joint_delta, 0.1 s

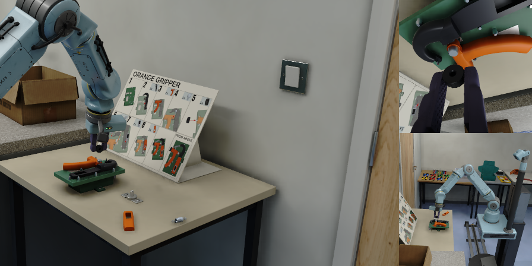R joints 15 39 37 102 -27 45 -62, 574 143 113, 6 24 -97, -97 24 0, 20. Torso joints 540. Base. Camera -157 -942 544, 70 66 -28, 70 -71 6

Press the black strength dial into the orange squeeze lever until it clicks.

R437530499448478531494490 B500500500
